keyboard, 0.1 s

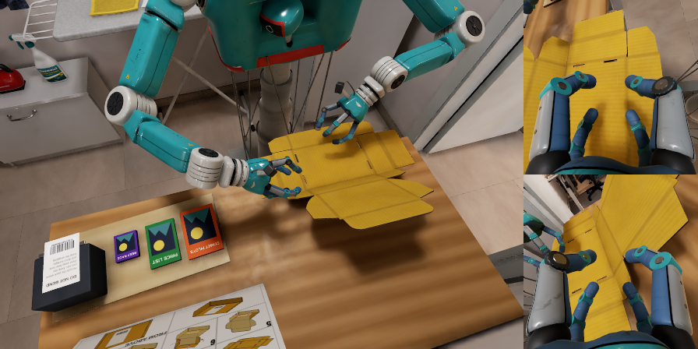R 66 584 310, 88 46 11, -38 83 -41, 49, tips 0 -31 123, 32 0 123, 0 32 123, -31 0 123. L 188 639 497, -66 64 -39, -68 -29 68, 51, tips 0 32 123, 32 0 123, 0 -33 123, -37 0 124. Base. Camera 708, -1 87 49, 100 1 0

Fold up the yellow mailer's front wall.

R> d17 f7 w20 k4 q4 j2 L> w14 k3 x1
